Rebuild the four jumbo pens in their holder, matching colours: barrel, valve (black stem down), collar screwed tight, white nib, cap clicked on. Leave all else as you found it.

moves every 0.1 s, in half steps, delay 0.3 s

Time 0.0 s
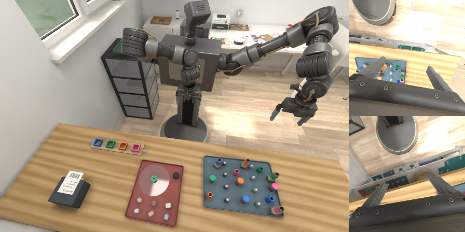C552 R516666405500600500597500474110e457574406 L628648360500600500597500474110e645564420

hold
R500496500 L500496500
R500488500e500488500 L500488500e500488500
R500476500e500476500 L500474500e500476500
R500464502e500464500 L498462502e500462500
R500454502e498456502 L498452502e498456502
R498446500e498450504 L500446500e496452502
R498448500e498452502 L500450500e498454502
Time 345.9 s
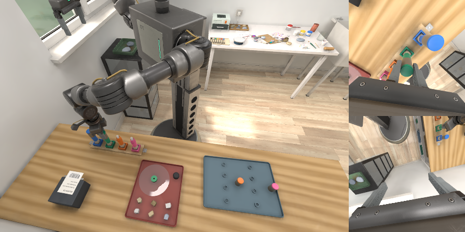C552 R382574445494600506477505403110e389501505 L400679363500600500468500595029e449582340

L500528500
L500528500
hold
L502528500
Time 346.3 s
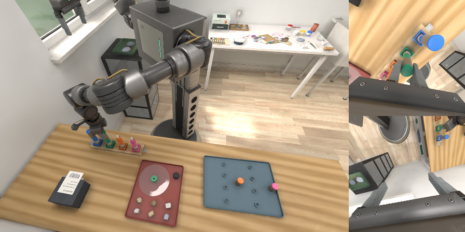C552 R383574446494600506477505403110e389501505 L399680363500600500468500595029e449583340

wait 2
L502516500
L502504500
L502494500
L502486500
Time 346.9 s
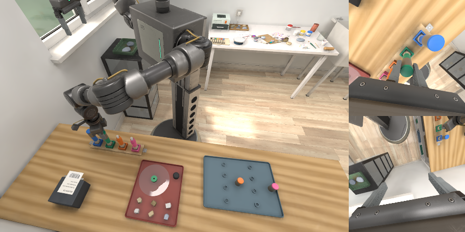C552 R383574446494600506477505403110e389501505 L399680363499600500468500595029e449583340

L500484500
L502488502
hold
hold
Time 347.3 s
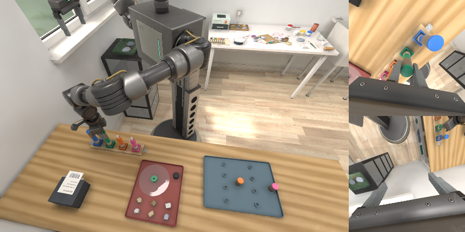C552 R382574445494600507477505403110e389501505 L399678363500600500468500595029e449582339

hold
hold
hold
hold
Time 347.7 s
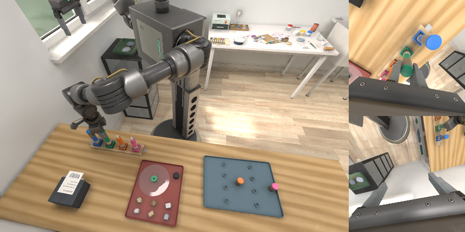C552 R382574445494600507477505403110e389501505 L399678363500600500468500595029e449581339

hold
L502500500
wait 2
L502508500
L502516500
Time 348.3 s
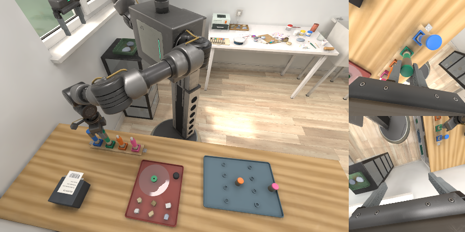C552 R382574445494600507477505403110e389501505 L400678363500600500468500595029e449581339

L502516500
L502510500
hold
hold
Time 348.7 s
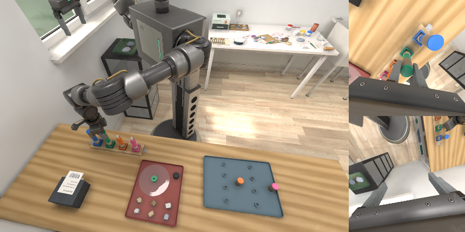C552 R382574445494600507477505403110e389501505 L400680363499600500468500595029e449583339

L502504500500500498515
hold
hold
hold
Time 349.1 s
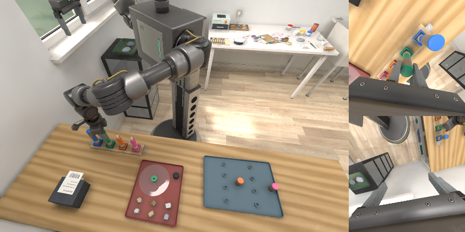C552 R382574445494600506477505403110e389501505 L400680363499600500468500595029e449583340

hold
hold
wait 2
L498500498
hold
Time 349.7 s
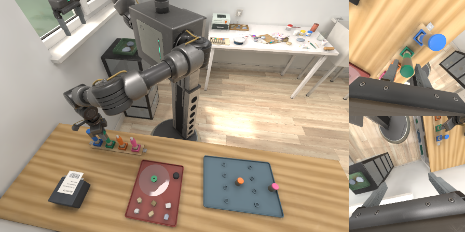C552 R382574445494600506477505403110e389501505 L400680363500600500468500595044e449583340

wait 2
L500478500
L502456500
L504434498
L516432498
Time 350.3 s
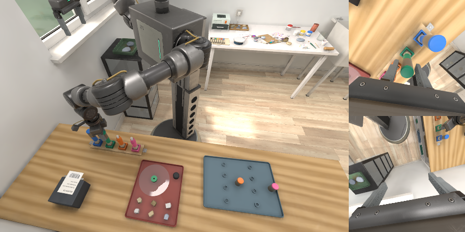C552 R382574445494600507477505403110e389501505 L400680363500600500468500595044e449583340

L546450487
L579480477e561476442
L604504469e576494432
L612512466e580498436
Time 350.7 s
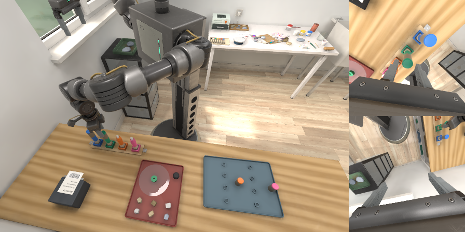C552 R382574445494600506477505403110e389501505 L401668362500600500468500595044e453574336

L615516465
L614514467
L612514468
L614514468
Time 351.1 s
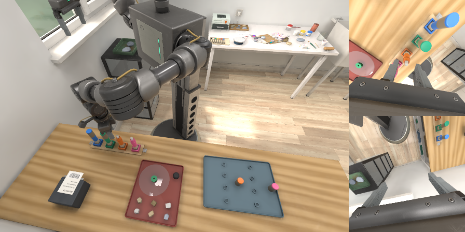C552 R382574445494600507477505403110e389501505 L422668356500600500468500595044e469573323

L614516467
L615516465
L614516467e608508470
L614514467
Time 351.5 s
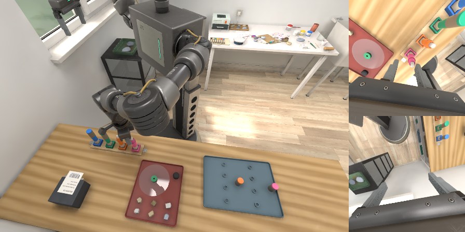C552 R382574445494600506477505403110e389501505 L444671349500600500468500595044e488576312

L612514466
L611514464
L611516462
L613516460
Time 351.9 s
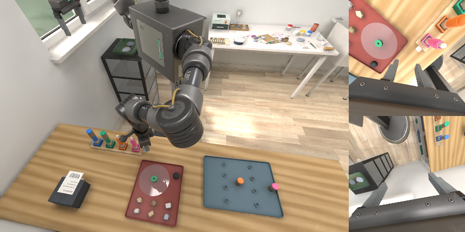C552 R382574445494600507477505403110e389501505 L467674342500600500468500595044e512578307

L613514462
L613514462e641510534
L612514466e640510544
L612514472e637514556
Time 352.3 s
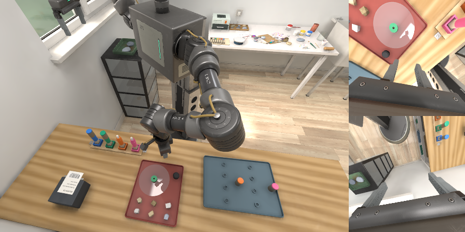C552 R382574445494600507477505403110e389501505 L489677334500600500468500595044e540581308

L613514476
L616516475
L614514472
L614514468
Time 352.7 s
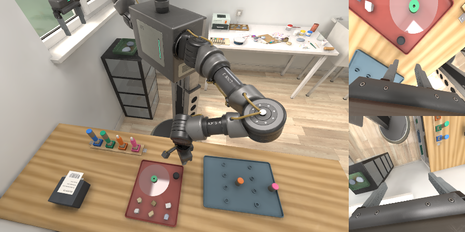C552 R382574445494600507477505403110e389501505 L512680327500600500468500595044e568584318

L612514468
L612514466
L614514467
L614514467
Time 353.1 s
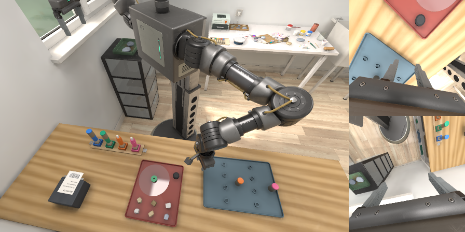C552 R382574445494600507477505403110e389501505 L534683321500600500468500595044e589586334

L614516467e540504557
L610516468
L596518470
L581520477
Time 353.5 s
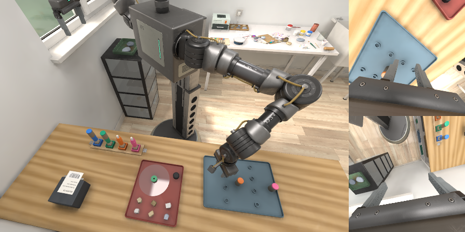C552 R382574445494600506477505403110e389501505 L557686314500600500468500595044e599586347

L552524484
L525526493
L506520497
L500512500
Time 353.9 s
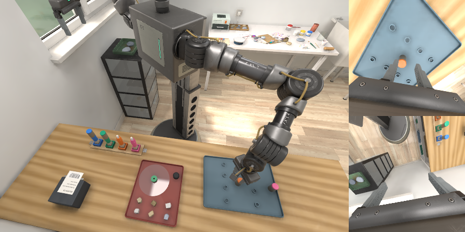C552 R382574445494600506477505403110e389501505 L575690308500600500468500595044e602586351

L498506500
L500502500e502510504
Le503506506
hold
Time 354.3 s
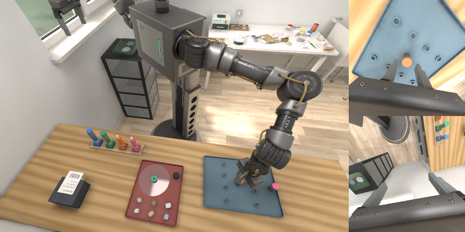C552 R382574445494600507477505403110e389501505 L577694308500600500468500595044e601587349

hold
hold
L500516500
L500534502
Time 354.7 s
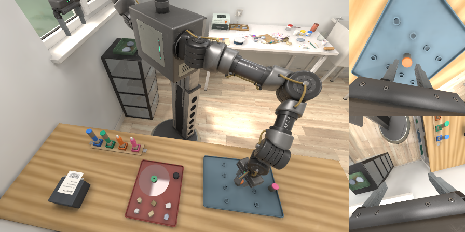C552 R382574445494600506477505403110e389501505 L577694308500600500468500595044e601587350

L500544502
L500540500
L500528500
L500516500
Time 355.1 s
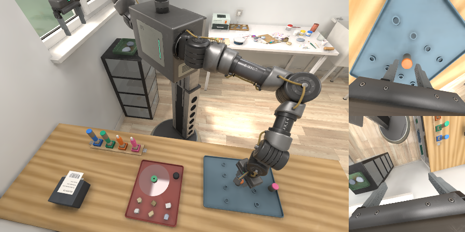C552 R382574445494600506477505403110e389501505 L577698308500600500468500595044e600589347

hold
hold
hold
L500500502500500500460
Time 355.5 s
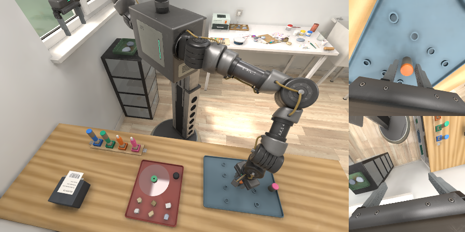C552 R382574445494600507477505403110e389501505 L577703307500600500468500595044e598589345

L500500502500500500460
L500500500500500500461
hold
hold
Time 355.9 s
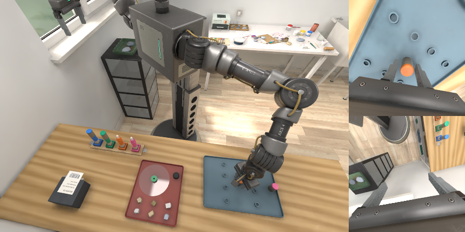C552 R382574445494600507477505403110e389501505 L577703308500600500468500595031e598589345

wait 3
L500480502e510500515
L500456502e519492528
L500426500e524482535
L496412502e521476530
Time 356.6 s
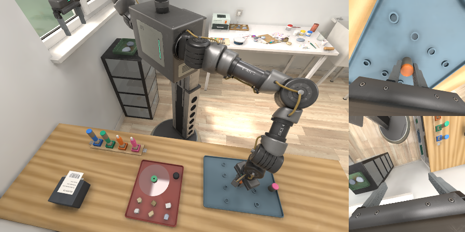C552 R382574445494600507477505403110e389501505 L577703308500600500468500595029e599589346

L475420509
L448440516
L417464525
L400478531e483504472
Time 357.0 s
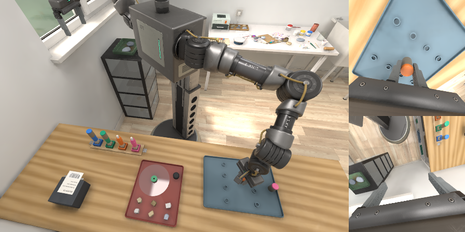C552 R382574445494600507477505403110e389501505 L577688308500600500468500595029e603586352

L390484534
L390484534
L389486536
L387486536
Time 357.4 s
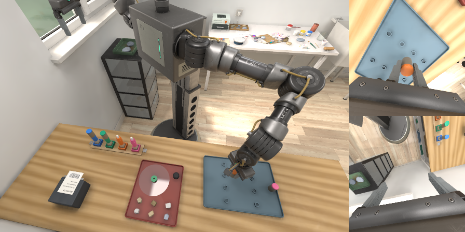C552 R382574445494600507477505403110e389501505 L560682313501600500468501595029e600585348

L388486534
L388484534
L388486530
L386486526
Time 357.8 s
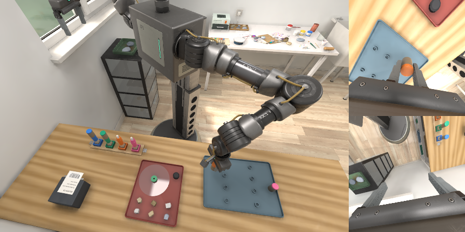C552 R382574445494600507477505403110e389501505 L538678321500600500468501595029e588584334

L387486522
L387484522
L386484526e370490439
L388484532e361486448
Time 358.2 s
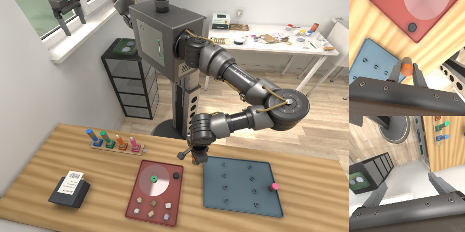C552 R382574445494600507477505403110e389501505 L516676327500600500468500595029e567584318

Re502502498 L389486540e356476460
L394486547e354474472
L394484549e353472484
L394484547
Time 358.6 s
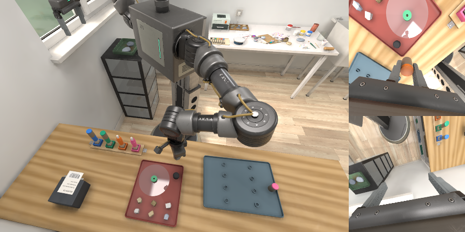C552 R382574445494600507477505403110e389501505 L493673332500600500468500595029e540582308

L393486542e365472505
L391486538e369464516
L389484536e377470524
L391484536e388480530
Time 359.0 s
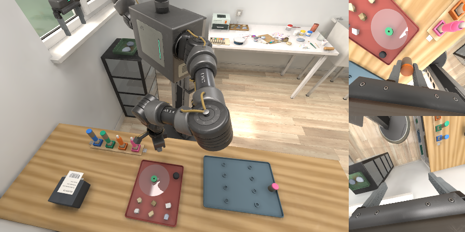C552 R382574445494600507477505403110e389501505 L472670342501600500468500595029e511577307

L389484536e393486536
L390484534e399486541
L390486534
L392486534
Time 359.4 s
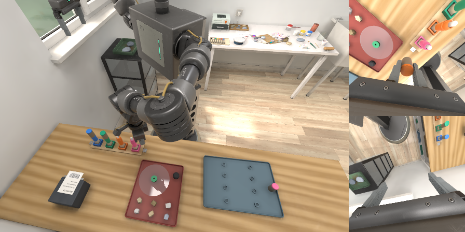C552 R382574445494600507477505403110e389501505 L450667350501600500468500595029e487571313

L404492530
L423500526
L452512515
L475520507
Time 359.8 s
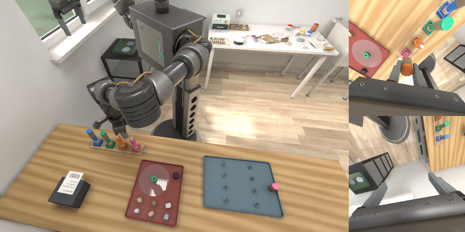C552 R382574445494600507477505403110e389501505 L428664357501600500468500595029e469570323

L494520501500500502500
L500514500
hold
hold
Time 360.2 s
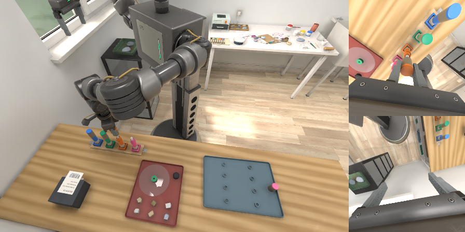C552 R382574445494600506477505403110e389501505 L420667360501600500468500595029e463573326

hold
L500512500
L502528498
L502540498
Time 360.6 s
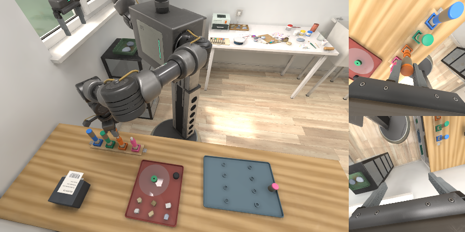C552 R382574445494600507477505403110e389501505 L420668360500600500468500595029e463573326

L500542500
L500540502
L500534502
L500522500
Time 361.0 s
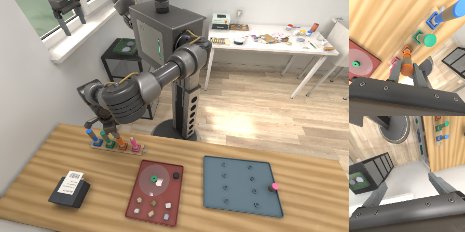C552 R382574445494600507477505403110e389501505 L420674360500600500468500595029e463578326

L500512500
hold
hold
hold
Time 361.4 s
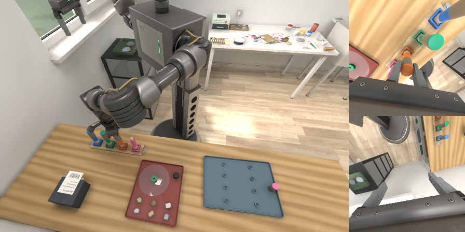C552 R382574445494600506477505403110e389501505 L420679360500600500468500595029e462582327

hold
L500510500
L500516500
L500522500
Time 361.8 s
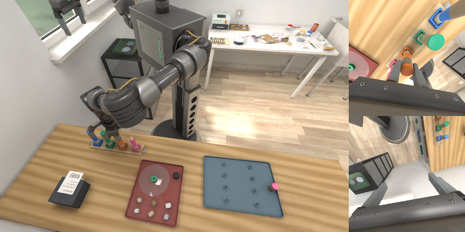C552 R382574445494600506477505403110e389501505 L420679360500600500468500595029e462582327

L500526500
L500528498
L500528498
hold
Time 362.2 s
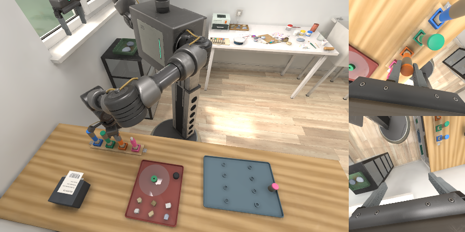C552 R383574446494600506477505403110e389501505 L420680360500600499468500595029e462582327

hold
hold
L502514498e496504502
L502504498e496494500
L502494498
